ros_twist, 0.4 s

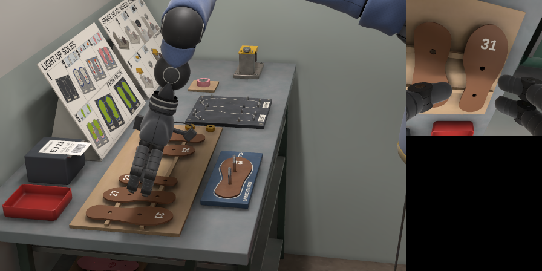R 817 -39 82, 31 9 -95, 19 97 15, 55, tips 0 -40 165, 15 38 166, -15 38 166. Camera 870 1295 789, -13 -90 -41, -99 16 -3

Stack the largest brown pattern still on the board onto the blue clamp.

twist: {linear: {x: 0.049, y: 0.021, z: -0.004}, angular: {x: 0.07, y: -0.04, z: -0.19}}
gripper: {position: 0.056}
thumb: {thumb_x: 0.000, thumb_y: 0.000, thumb_z: 0.000}
index: {index_x: 0.000, index_y: 0.000, index_z: 0.000}
middle: {middle_x: 0.000, middle_y: 0.000, middle_z: 0.000}
